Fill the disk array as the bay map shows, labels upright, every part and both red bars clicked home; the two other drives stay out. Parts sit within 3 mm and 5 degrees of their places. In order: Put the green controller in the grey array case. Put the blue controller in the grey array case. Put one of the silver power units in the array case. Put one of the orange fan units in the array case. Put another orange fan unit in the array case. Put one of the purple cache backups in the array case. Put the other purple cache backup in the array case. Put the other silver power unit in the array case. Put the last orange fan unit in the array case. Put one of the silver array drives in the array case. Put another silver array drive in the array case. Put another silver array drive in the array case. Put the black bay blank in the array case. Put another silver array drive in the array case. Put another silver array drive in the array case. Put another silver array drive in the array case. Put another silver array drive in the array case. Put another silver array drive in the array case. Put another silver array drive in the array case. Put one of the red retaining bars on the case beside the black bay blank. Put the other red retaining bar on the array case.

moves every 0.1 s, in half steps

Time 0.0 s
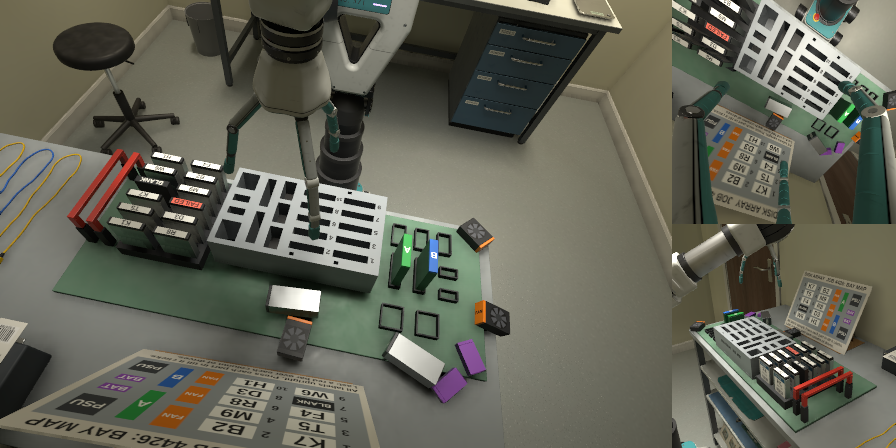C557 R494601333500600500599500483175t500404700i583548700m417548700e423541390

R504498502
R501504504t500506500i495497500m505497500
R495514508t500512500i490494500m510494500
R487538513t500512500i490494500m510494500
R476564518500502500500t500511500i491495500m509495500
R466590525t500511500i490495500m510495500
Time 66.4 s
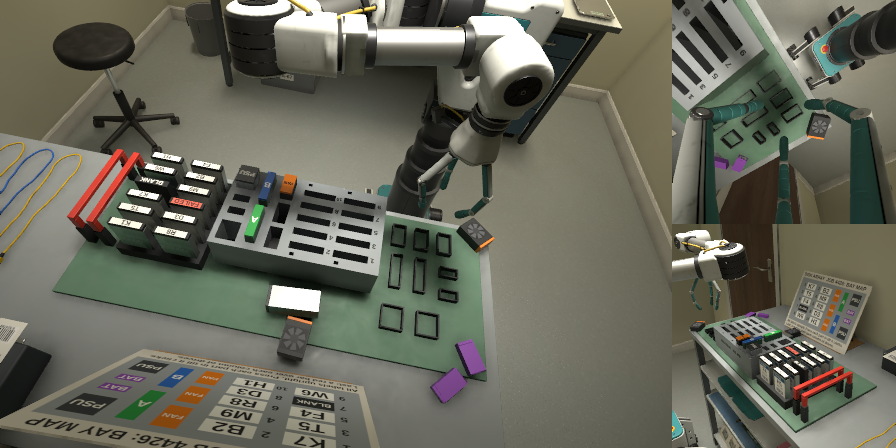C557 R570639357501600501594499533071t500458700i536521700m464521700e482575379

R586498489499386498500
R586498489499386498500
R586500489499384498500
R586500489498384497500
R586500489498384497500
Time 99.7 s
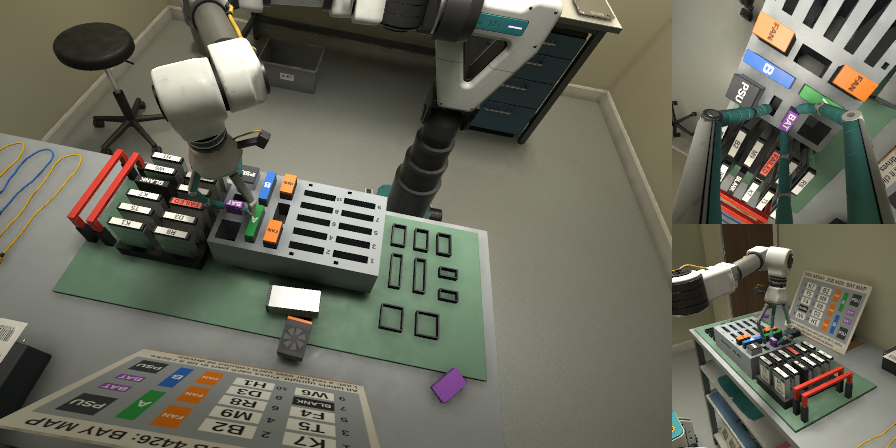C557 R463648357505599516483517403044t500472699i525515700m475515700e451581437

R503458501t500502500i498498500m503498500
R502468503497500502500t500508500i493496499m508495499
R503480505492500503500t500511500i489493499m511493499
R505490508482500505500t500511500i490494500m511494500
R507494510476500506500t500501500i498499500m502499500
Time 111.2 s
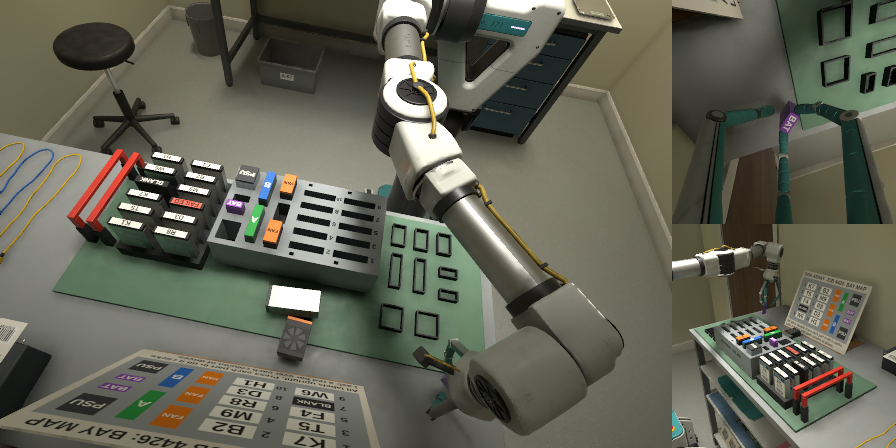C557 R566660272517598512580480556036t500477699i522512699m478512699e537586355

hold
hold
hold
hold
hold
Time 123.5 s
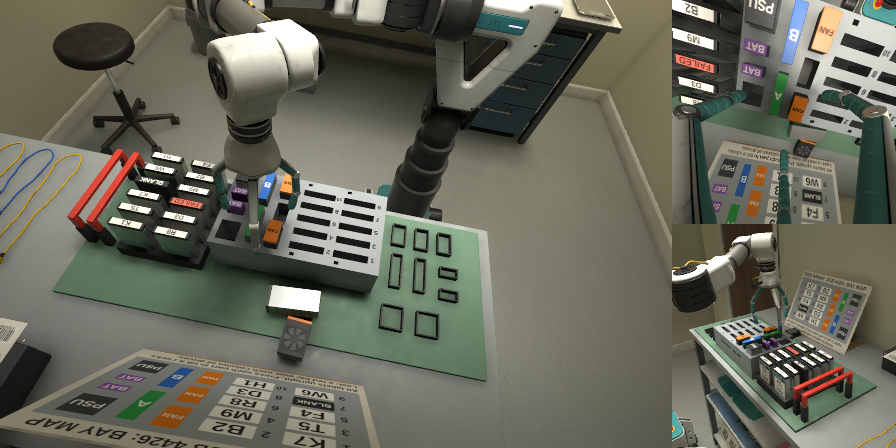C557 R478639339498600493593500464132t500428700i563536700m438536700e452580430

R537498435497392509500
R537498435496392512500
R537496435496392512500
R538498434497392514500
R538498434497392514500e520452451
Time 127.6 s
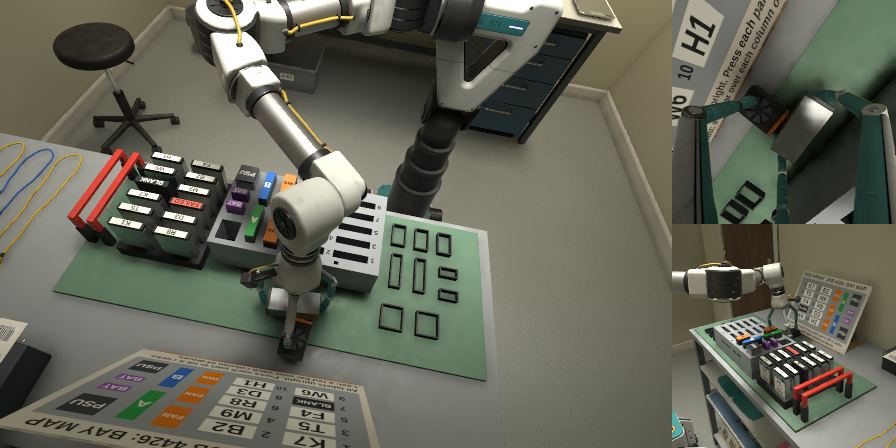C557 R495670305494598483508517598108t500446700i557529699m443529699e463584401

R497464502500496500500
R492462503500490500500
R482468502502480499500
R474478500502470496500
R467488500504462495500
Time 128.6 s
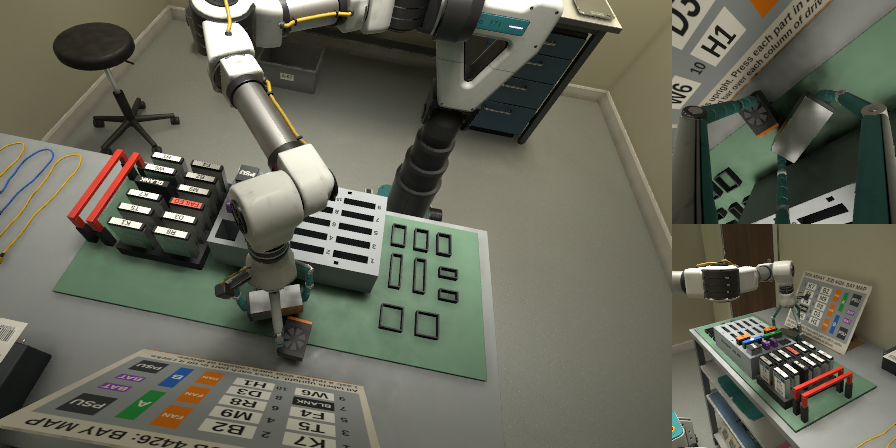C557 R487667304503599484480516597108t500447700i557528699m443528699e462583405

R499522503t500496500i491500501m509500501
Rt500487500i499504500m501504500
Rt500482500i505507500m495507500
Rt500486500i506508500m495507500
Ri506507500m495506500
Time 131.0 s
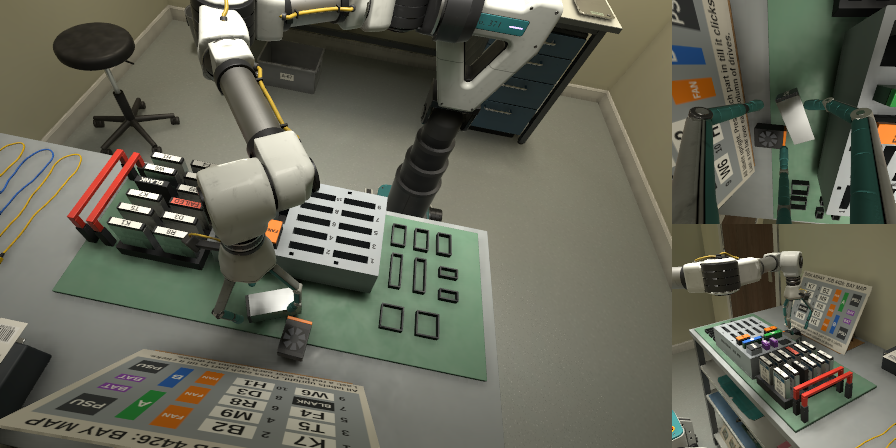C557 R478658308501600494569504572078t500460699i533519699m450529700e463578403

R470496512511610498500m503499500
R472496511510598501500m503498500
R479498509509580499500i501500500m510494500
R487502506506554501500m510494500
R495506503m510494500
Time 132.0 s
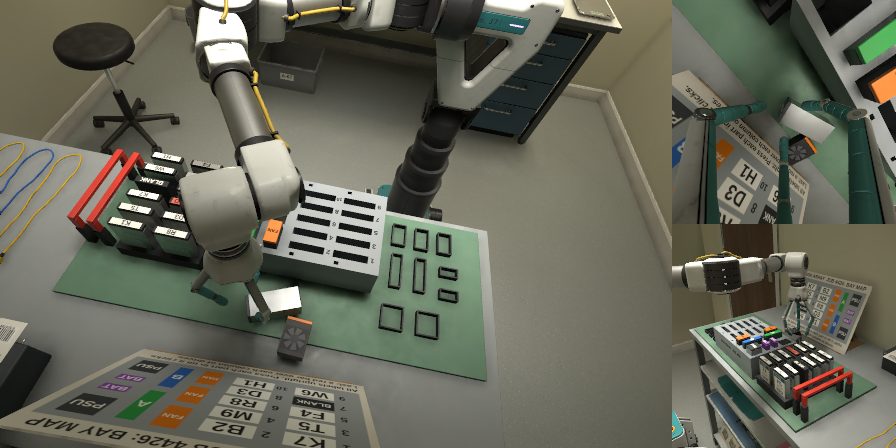C557 R473659309500600500598500521065t500462699i533519700m464520700e464578401

hold
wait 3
R503502501
R504506499
R506514498
R506520498
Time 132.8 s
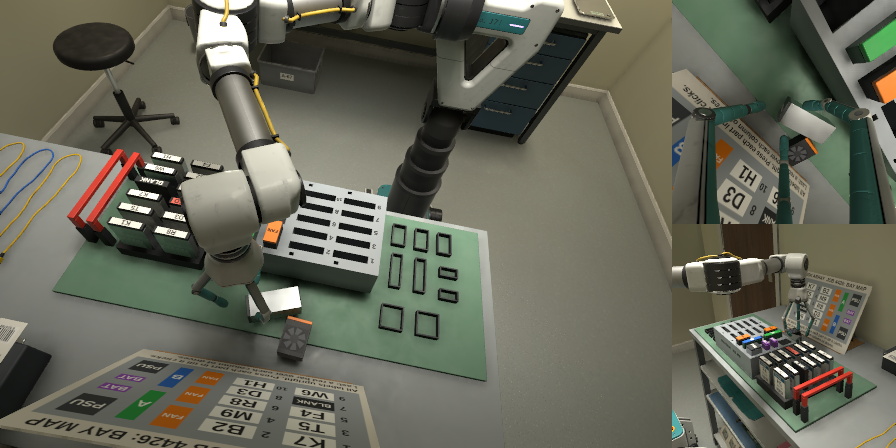C557 R473661309500600500598500521065t500462699i533520699m466520699e464579401

R506528498
R504536499
R503544501
R501546502
R501540502e502512496
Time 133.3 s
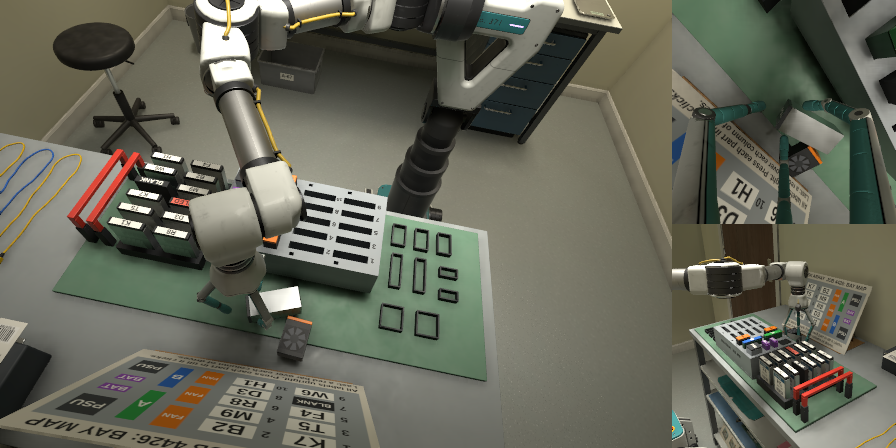C557 R473669309500600500598500521065t500462699i533520699m466520699e464582400

R502528503t500503500i498499500m502499500
R504518502t500508500i493496500m507496500
Rt500511500i490494500m510494500
R501502502t500502500i497498500m503498500
Rt500506498i492495498m508495498
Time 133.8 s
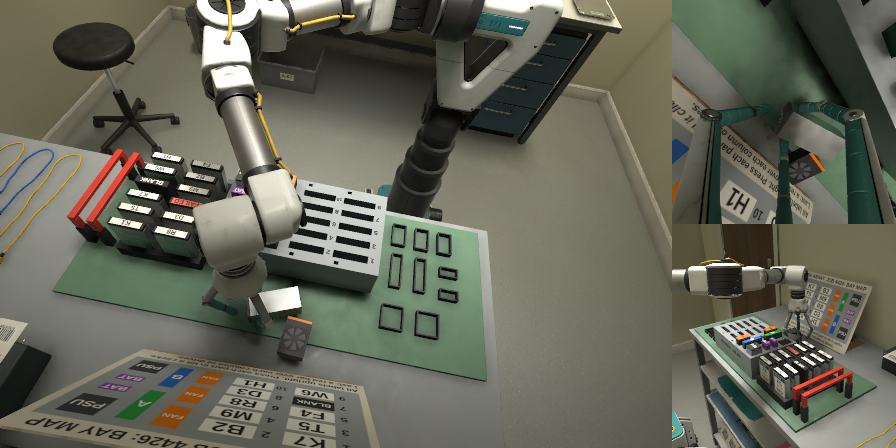C557 R473672309500600500598500521050t500470699i528516699m473516699e464583400

Rt500506498i490494497m509495497
Rt500508498i489494497m510494497
Rm510495498
Rt500502500i490496498
hold
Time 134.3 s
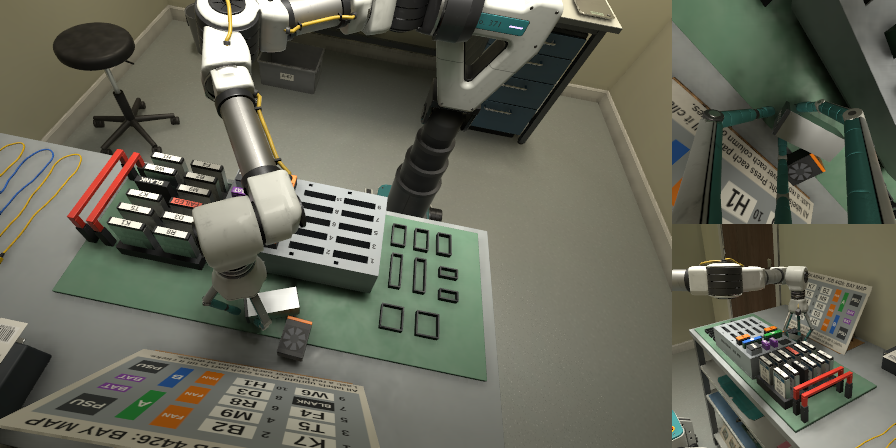C557 R473672309500600500598500521040t500478697i527512698m474512698e464583400

hold
R504492502
R504484502
R506472501
R507460503
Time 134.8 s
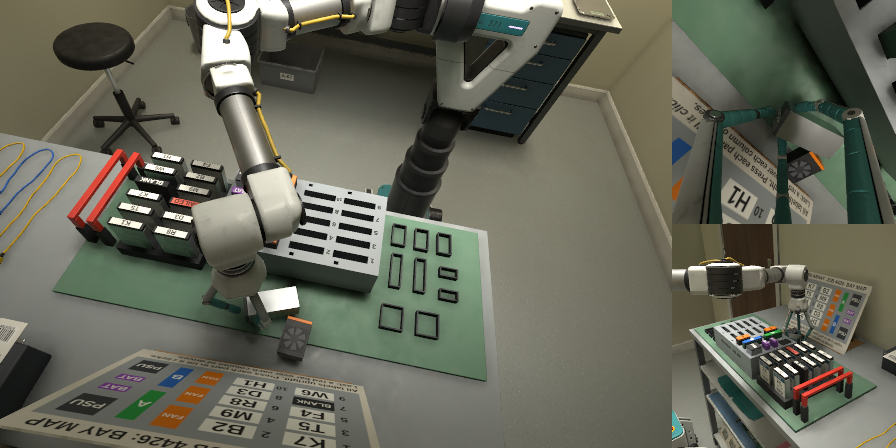C557 R473671309499600500598501521040t500478697i527511699m474511699e464582400

R507450503
R507444503
R507442503
R507442503
R507442503
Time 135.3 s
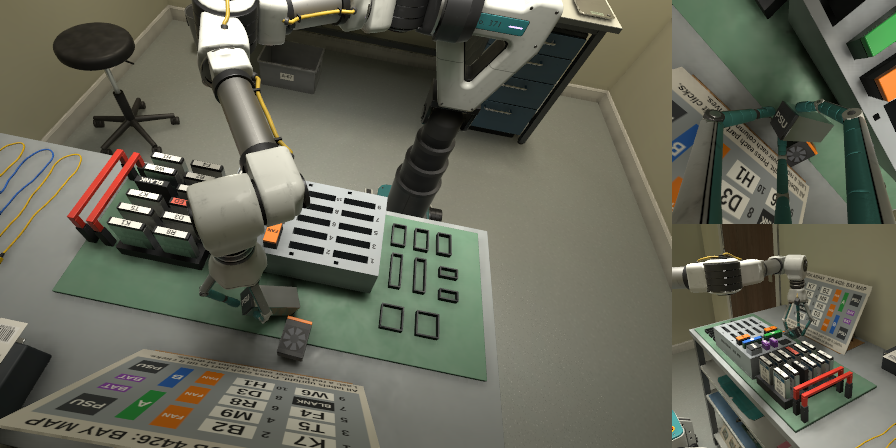C557 R474661309499600500598501521040t500478697i526511699m474511699e464579401

R507442503
R507442503
R507444503e503478501
R505456504
R505466504
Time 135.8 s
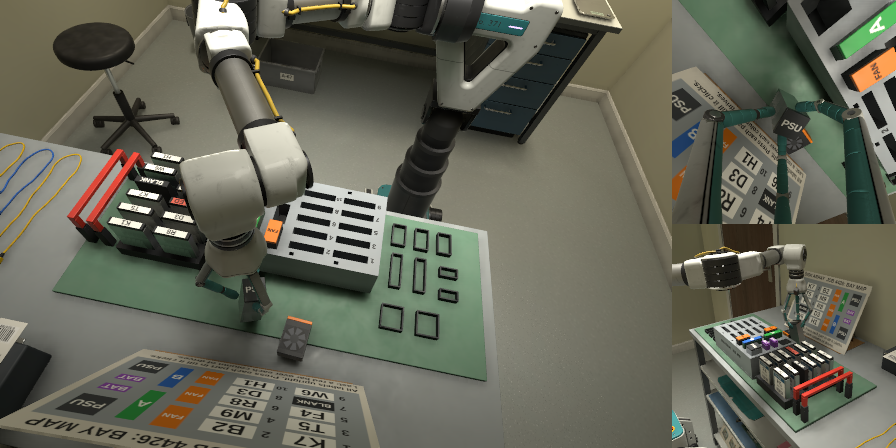C557 R475651309499600500598501521040t500478697i526511699m474511699e464575401

R505478504
hold
hold
hold
R503494501
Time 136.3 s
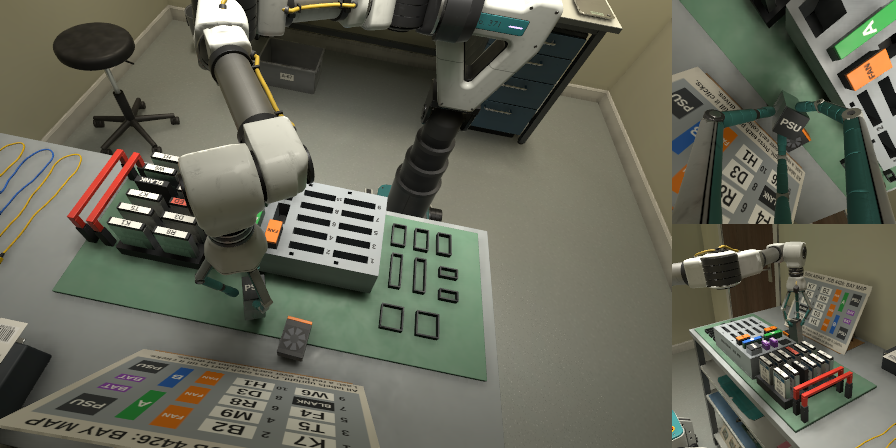C557 R475650309499600500598501521040t500478697i526511699m474511699e464574401

hold
hold
hold
R502482503
R502466503
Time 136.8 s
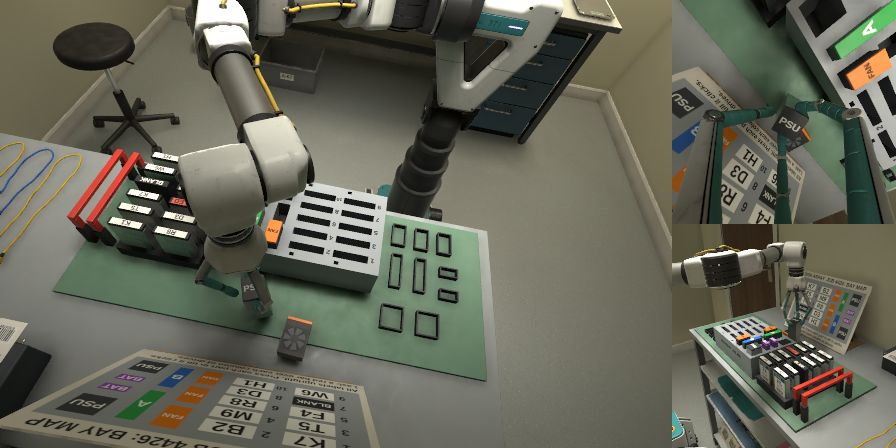C557 R475650309499600500598501521040t500478697i526511699m474511699e464574401

R504432502
R503402505
R500376514e505458504
R496368524500504500500e502454511
R492386532500528500500e498460516
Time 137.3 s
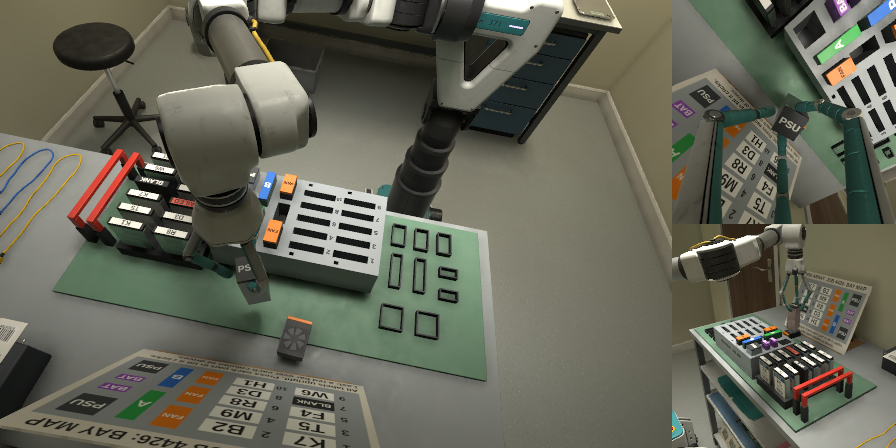C557 R474630311499600499598501520040t500478697i526511699m474511699e465568402

R491416534500554500500e495472518
R494446530501582502500e495482518
R496464527501598502500e495486515
R496474527499608503500e494490513
R495478525499612503500e495488518
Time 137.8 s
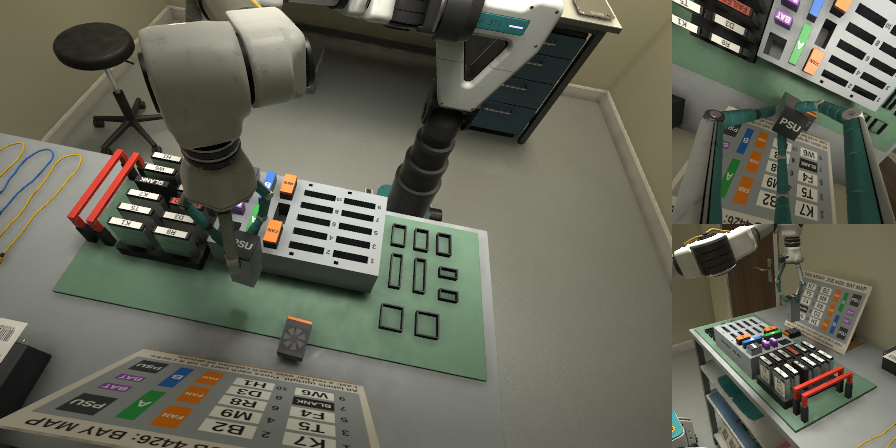C557 R473621316498600500593502464040t500478697i526511699m474511699e463564406

R494482528498612504500
R494482528498612504500
R494484528497612502500
R494486528497614502500e491496523
R494490530497614502500e490494525
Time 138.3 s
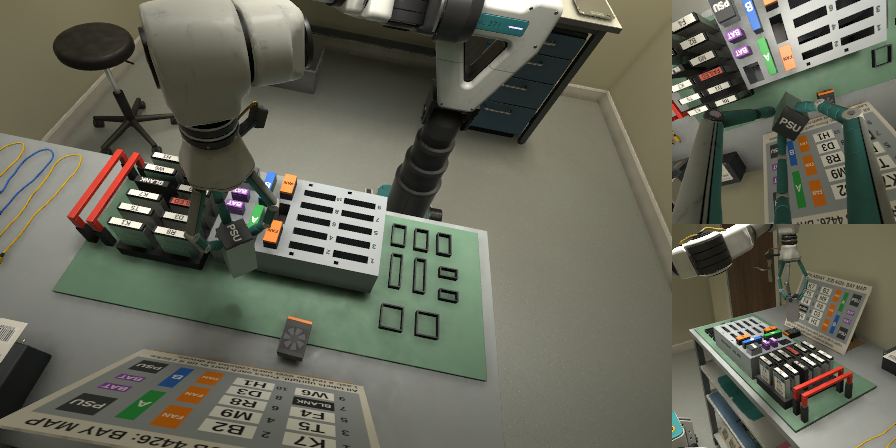C557 R471619321497600500544502410040t500478697i526511699m474511699e462562411

R493492533497614502500
R493492533495614503500
R491494537495614503500
R491494537495614503500
R491494537495612503500e488500529
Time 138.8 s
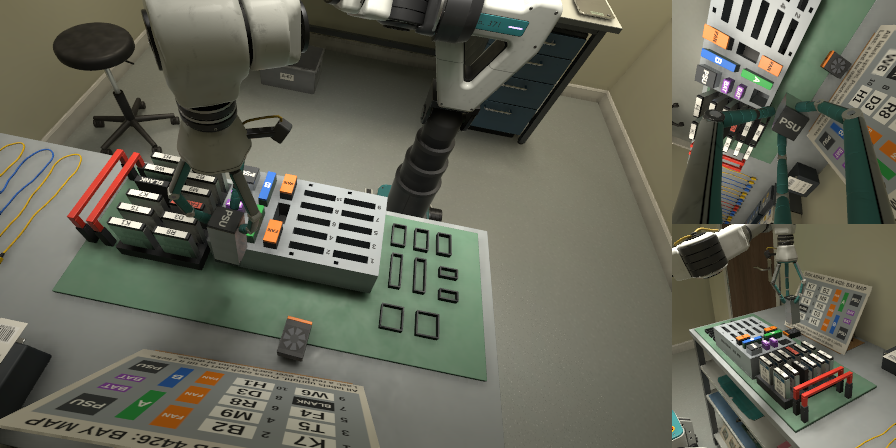C557 R469618328495600501470499405040t500478697i526511699m474511699e459562416

R491494537493612504500
R492494539493612504500
R490496540493614504500
R490496540493614504500
R490498540493614504500e489506534
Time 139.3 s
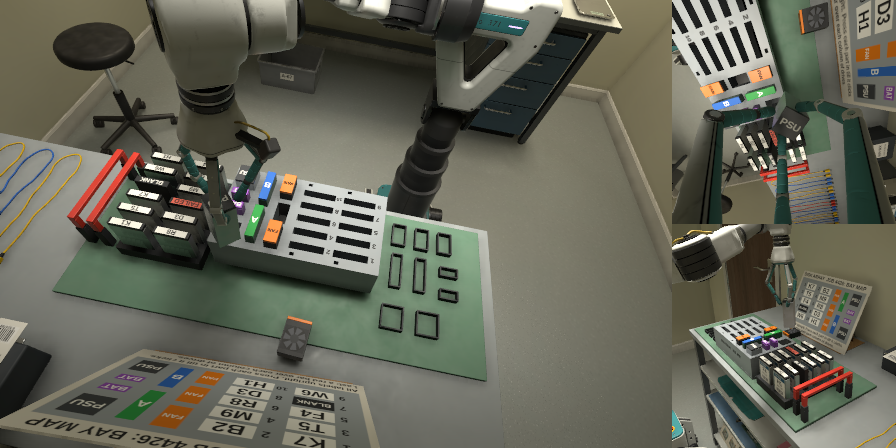C557 R466618335493600501413494452040t500478697i526511699m474511699e457563423

R492498539492612505500e489506534
R491500534492608505500e491504530
R494506530493598504500
R494518528494572502500
R496528524
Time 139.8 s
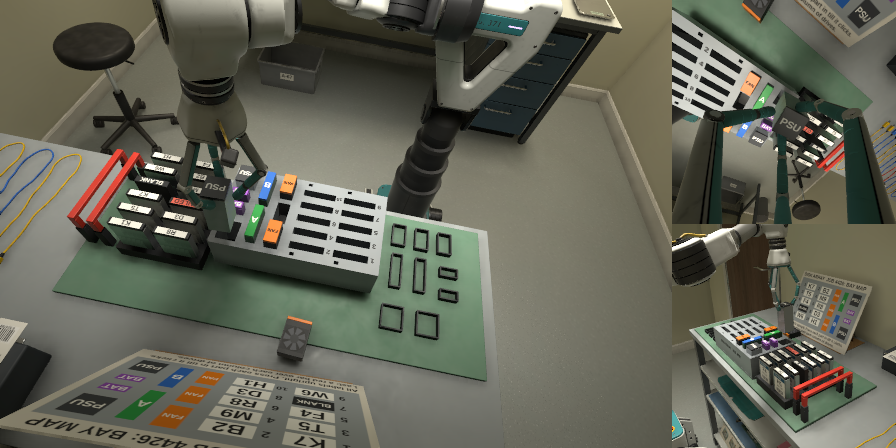C557 R464621341491600502401491514040t500478697i526511699m474511699e455564428

R498526518498518501500
R500518512
R501510504
hold
R504500502
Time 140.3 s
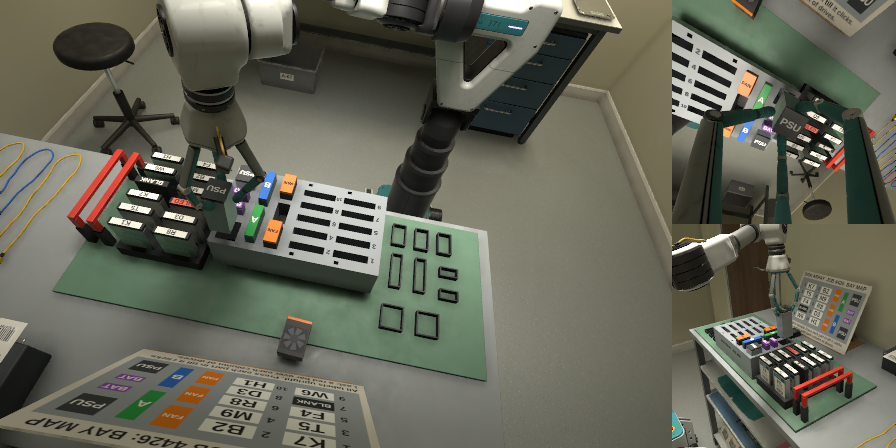C557 R463624342491600502402491518040t500478697i526511699m474511699e454566431

R504498502
hold
hold
hold
R504496502
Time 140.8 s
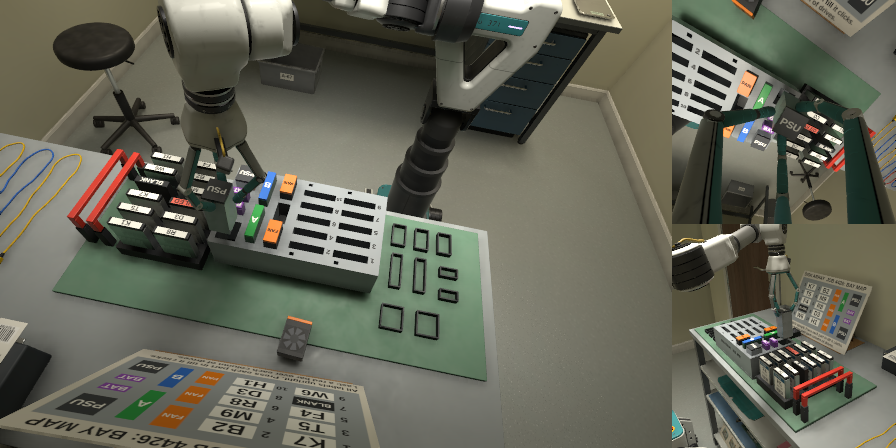C557 R463625342491600502402491518040t500478697i526511699m474511699e454566431

R506502501
R508508502
R509512503
R509514503
R509512503
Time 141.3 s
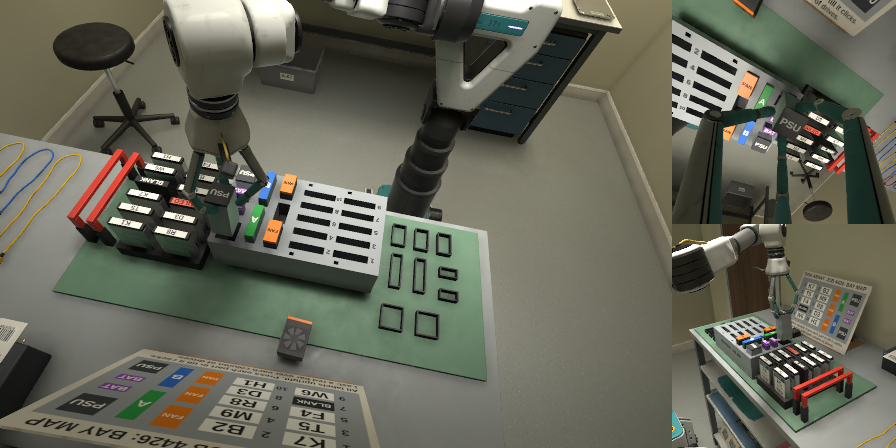C557 R464627342491600502402491518040t500478697i526511699m474511699e454567431

R508510502
R508510502
R506510501
R504510502
R501510502
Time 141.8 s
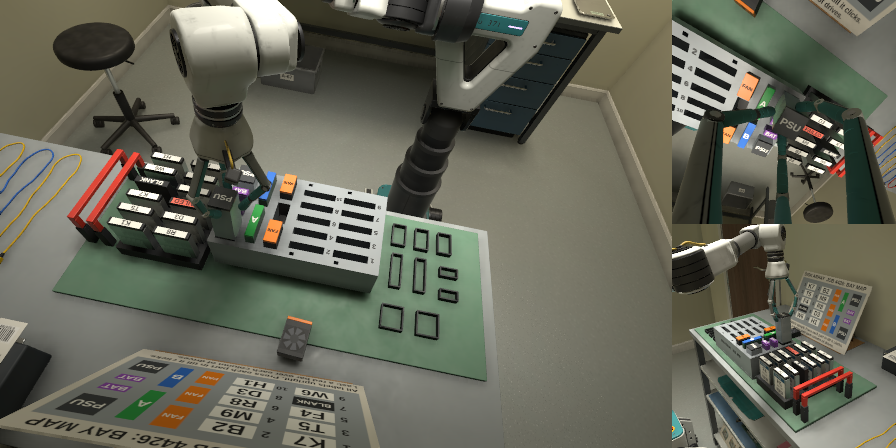C557 R465630342491600502402491518040t500478697i526511699m474511699e453568431

R501508502
R501508502
R498510504
R495514503
R495510503
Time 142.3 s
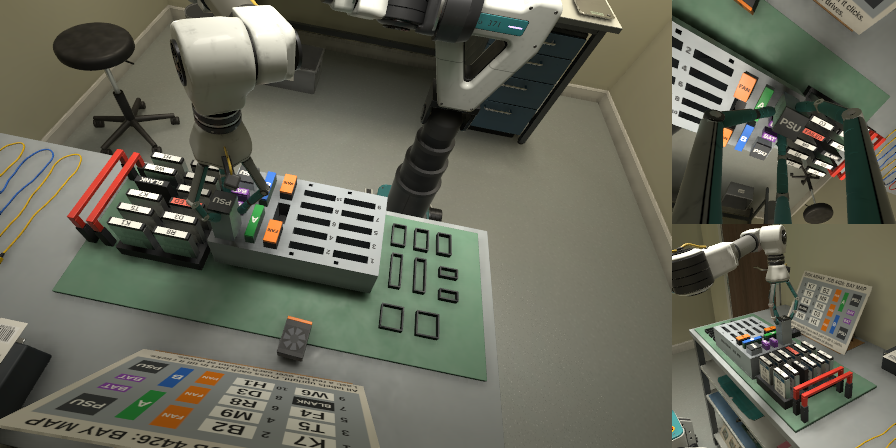C557 R464633342491600502402491518040t500478697i526511699m474511699e453569431

R498504504
hold
hold
hold
R504502502
R504514502
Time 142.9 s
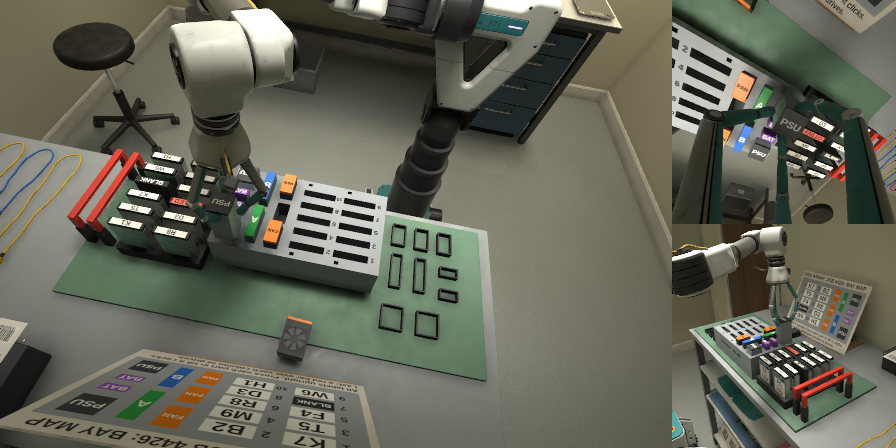C557 R464634343491600502402491518040t500478697i526511699m474511699e453570432

R504532502
R501546502e498510504
R501548502
R504542502
R504526502t500497501i493500499m507500499
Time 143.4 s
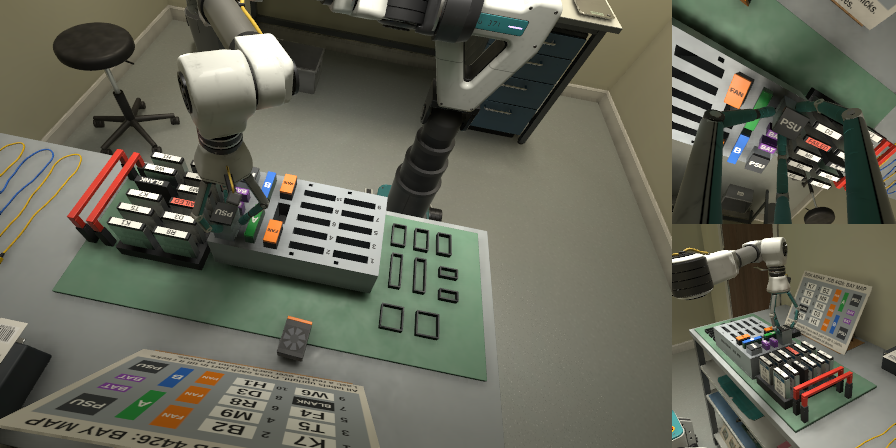C557 R463642343491600502402491518040t500478697i526511699m474511699e453572432

Rt500492501i499504500m501504500
Rt500489502i503506501m497506501
Rt500491501
hold
hold
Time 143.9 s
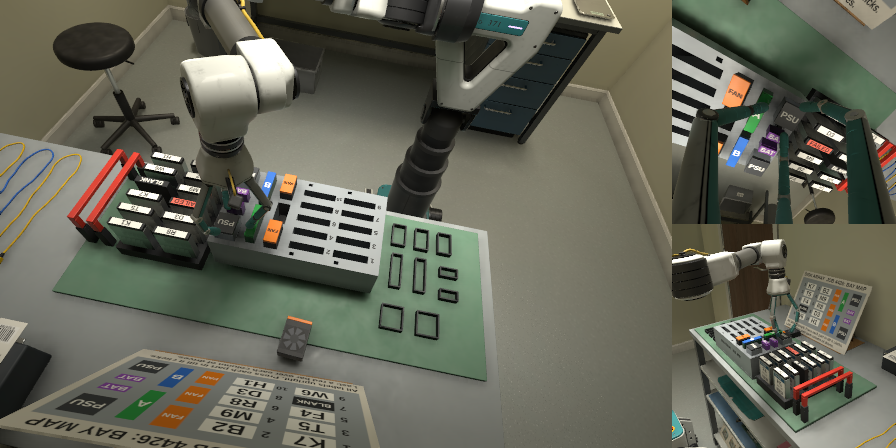C557 R464644343491600502402491518055t500466699i529517700m471517700e453572432

hold
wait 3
R501492502
R501488502t500502500i497498500m503498500
R503488501499500498500t500508500i493496500m508495500
R504490502499500496500t500512500i489494500m511494500
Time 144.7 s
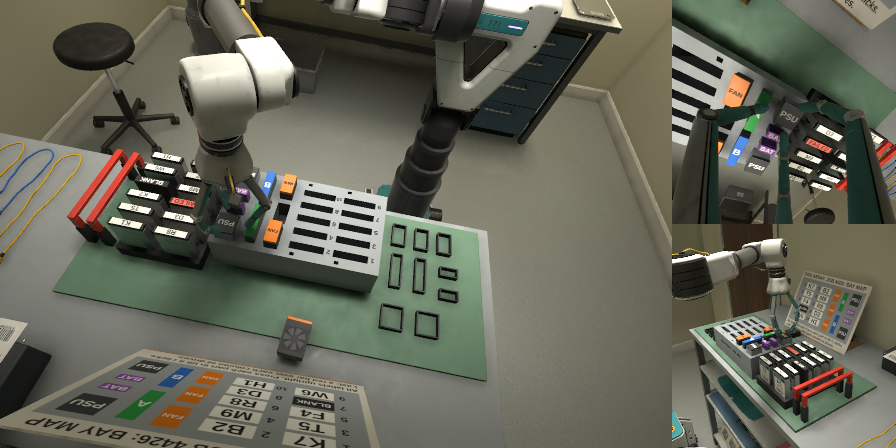C557 R463643343491600502402491518049t500469699i527515700m474515700e453572432

R504494502499500491500t500512500i489494500m511494500
R504496502497500488500t500505500i495497500m505497500
R505496504497500488500t500505500i496497500m504498500
R505498504498500489500t500503499i496497498m505497498
Rt500507498i490494497m510494497
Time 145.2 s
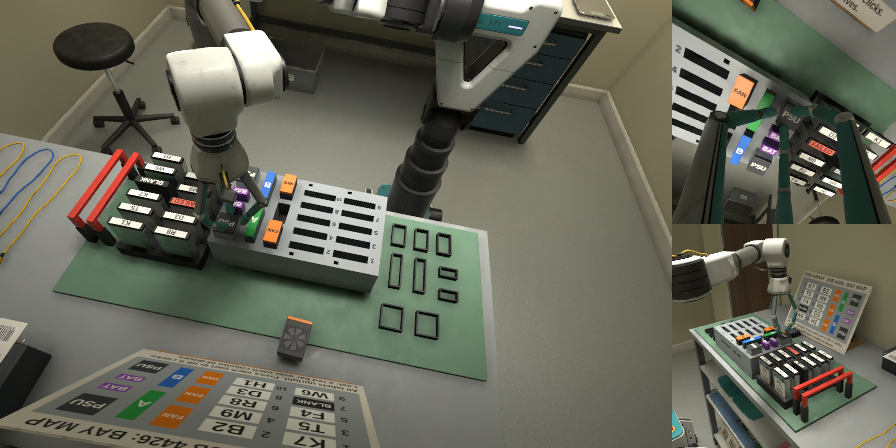C557 R464643343497600500402497518025t500481699i516509700m484509700e452573434

R504500502t500500501i499500500m501499500
R503502501499500498500t500503500i497498500m503498500
Rt500498501i505503502m494503502
R501504502m496502501
R502508503
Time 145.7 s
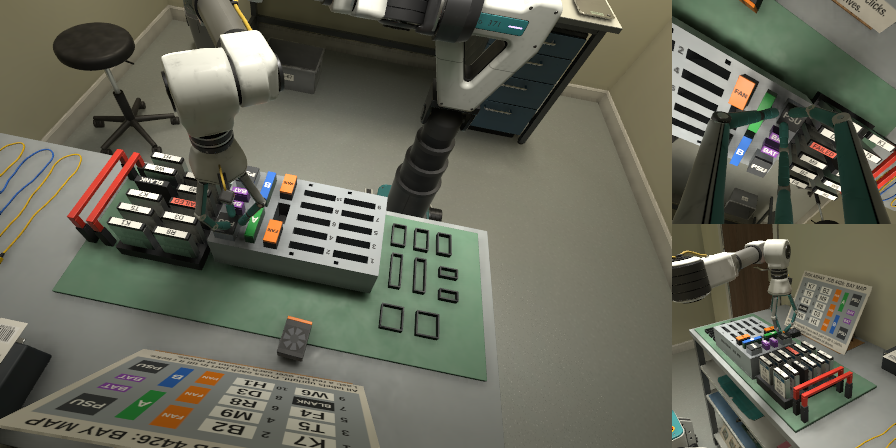C557 R464644343500600500402500518019t500483699i514508699m486508699e452573434

R502516503
R504520502
R503522501
R503526501
R501526502m500501501
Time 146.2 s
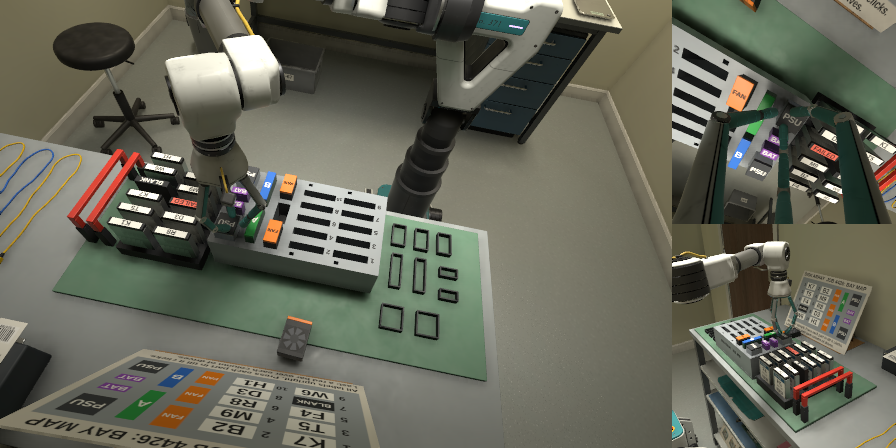C557 R464645343499600499402499518021t500483699i515508699m485508698e452574434

hold
hold
Ri501501502m500501502
hold
Rm501501503
R502520503t500496500i505503502m498503503
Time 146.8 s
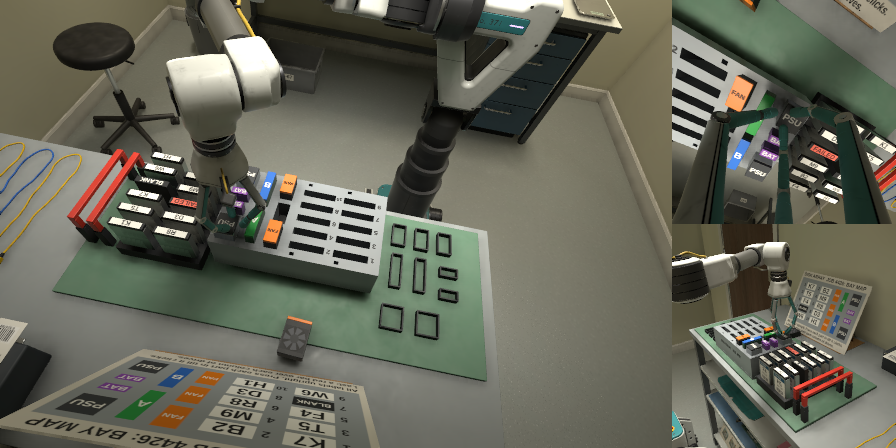C557 R464646343499600499402499518022t500483699i514509698m484508698e452574434

R502510503i506503503m497504504
R504498502
R501488502i507503503m495504503
R503478501t500498501i509505503m492505503
R508466495500496500500t500492500i514508501m486509501
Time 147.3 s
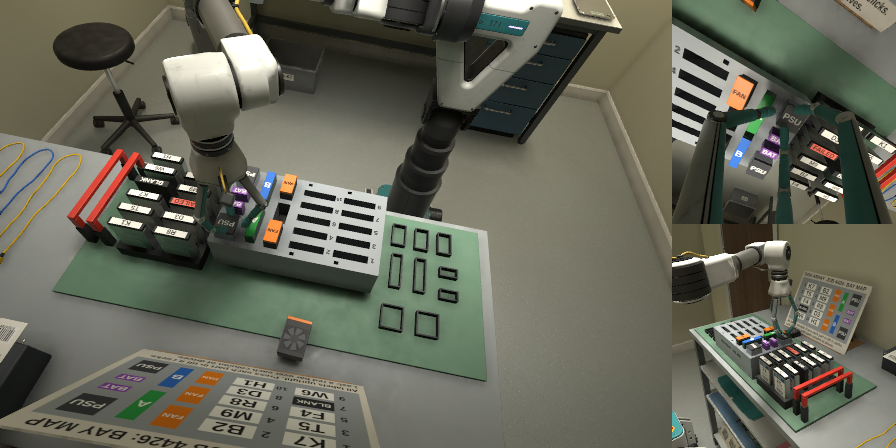C557 R464644343500600500402500518035t500478700i522513702m479513701e452574434

R520458487500488500500t500487500i514508499m486508499
R541462464500462500500t500484500i512507498m487507498e513472458
R560474442500434500500t500487500m491504498e521468436
R577484421500408500500t500492500i504502499m495502499e530466414
R586492413500394500500e535476403
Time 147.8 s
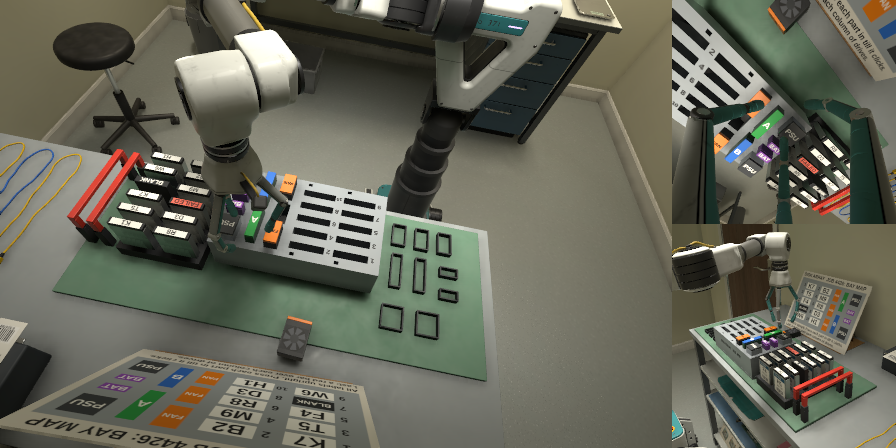C557 R473639333500600500401500483070t500459699i536521700m464521699e455569425

R590496408499386498500e540482400
R592498407499384498500e546482398
R592500407499384498500
R590502408497384499500
R582516418497390499500
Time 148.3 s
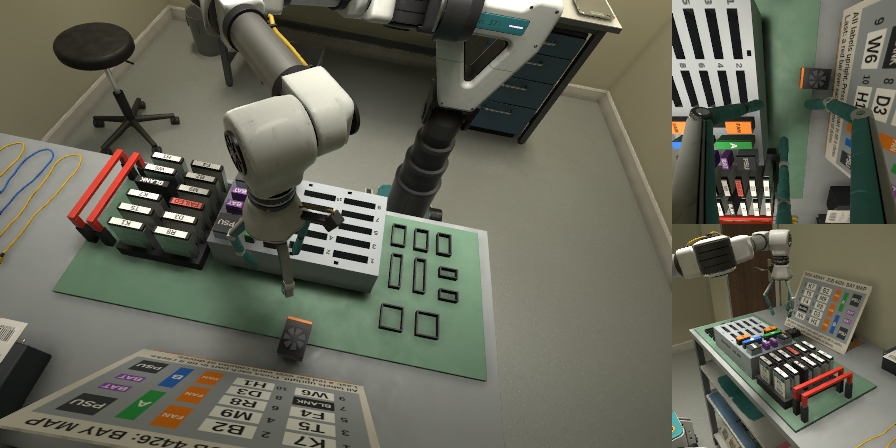C557 R490639315500600500441500419071t500458699i537521699m464521699e464565405

R568534429497400499500
R552568447499430498500e533530440
R536596464e522542457
R521606481500482500500e514542470
R510598493e505538485
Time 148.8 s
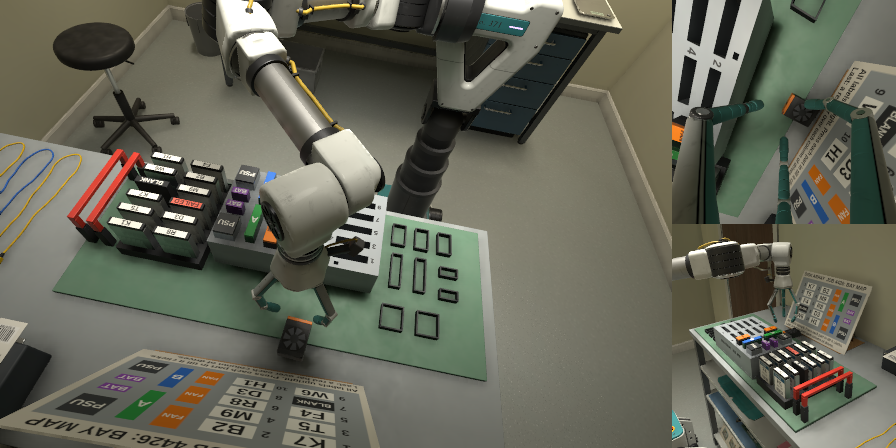C557 R498654305501600501476501403071t500458699i537521699m464521699e470570393

R504570499498498501500e500532493
R504542502e499522496
R504520502
hold
hold
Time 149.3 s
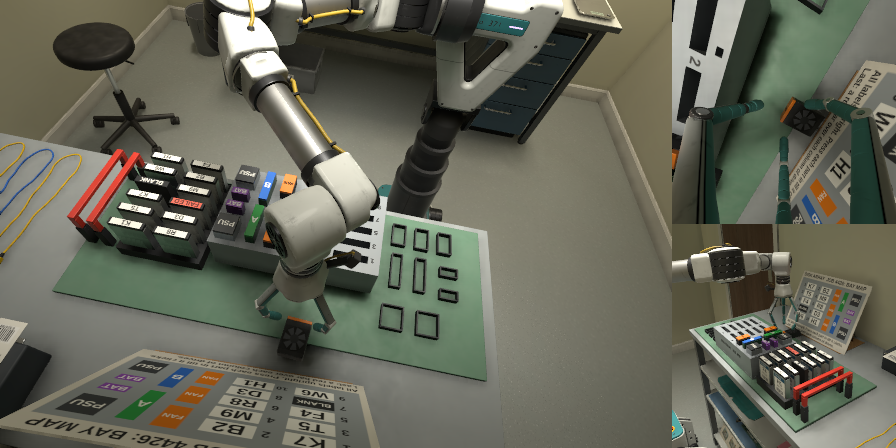C557 R499662305501600500476500403071t500458699i537521699m464521699e470574392

hold
hold
R506514501
R508528502499500503500
R508538502
R506538501
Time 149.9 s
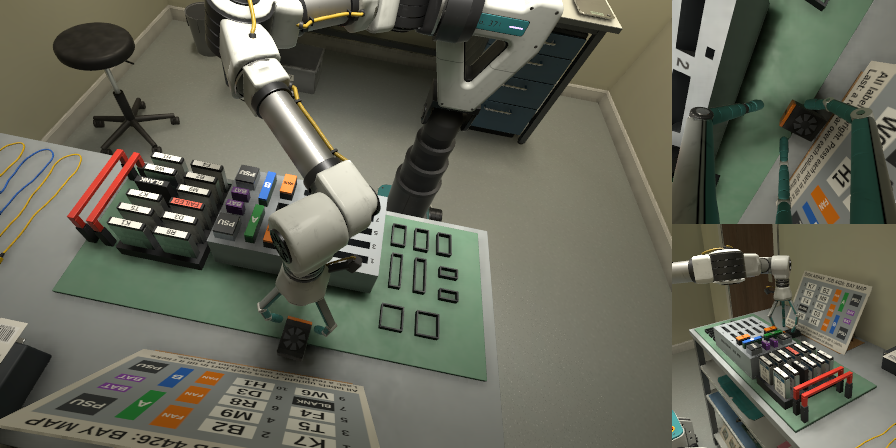C557 R499666305500600500476500403071t500458699i537521699m464521699e471575392

R504536502
R501532502
R502530503
R501524502t500503500i498499500m502499500
R501516502t500508500i493496500m507496500
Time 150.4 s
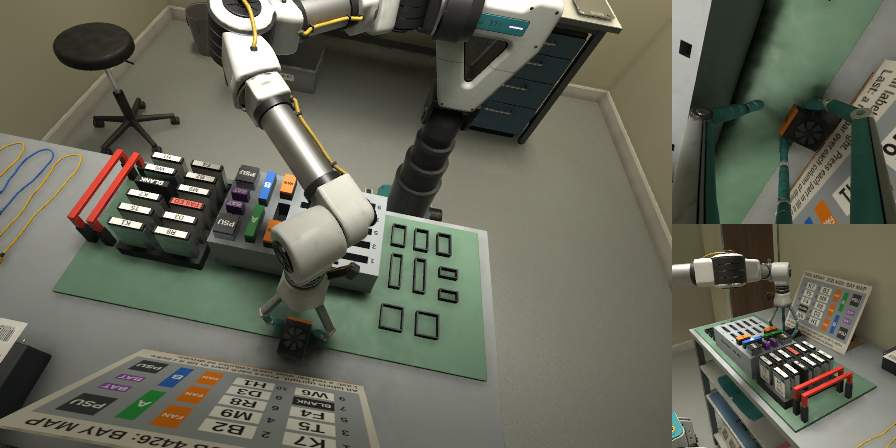C557 R499673305500600500476500403069t500460699i536520699m464521699e471578391

Rt500512500i490494500m510494500
Rt500502500i498499500m502499500
R504500502t500501500i497499500m503499500
hold
Rt500504499i496498499m504498499
hold
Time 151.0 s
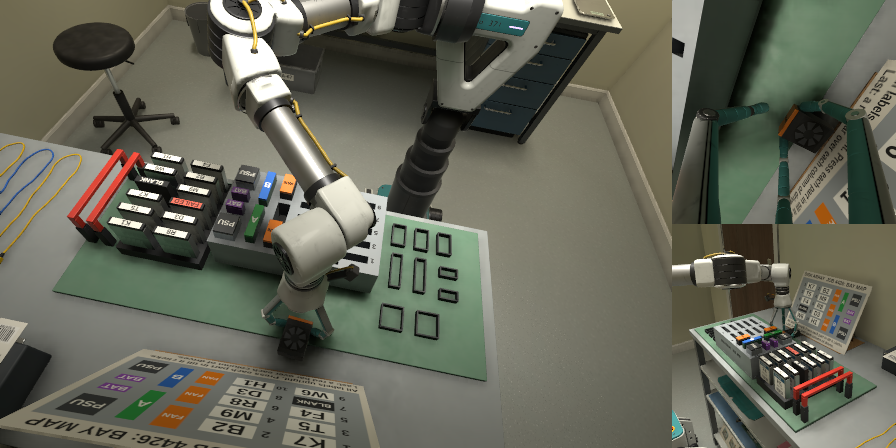C557 R499674305500600500476500403054t500468699i530517699m470517699e471579391

Rt500502500
Rm503499500
hold
R501492502
R500486500
R502476499
R501464497e503484498
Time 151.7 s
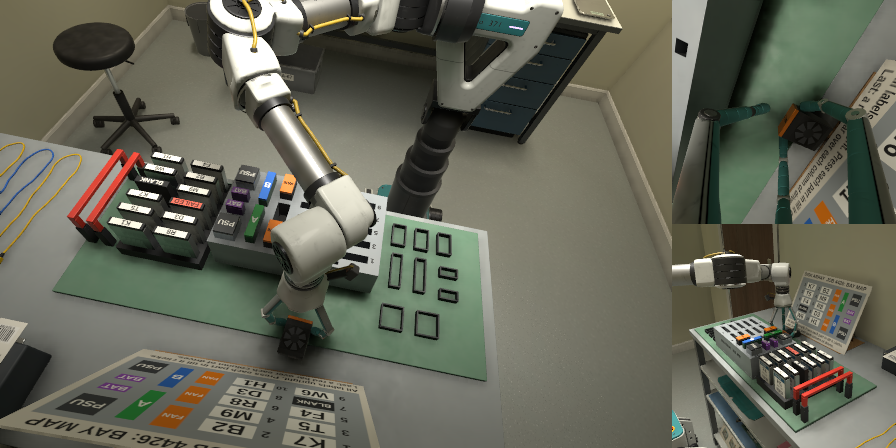C557 R499672305500600500476500403053t500469699i530516699m470516699e471579391

R501456497e503482498
R501450497e503480498
R501448497e503482498
R501446497e503482498
R499446496e505480497
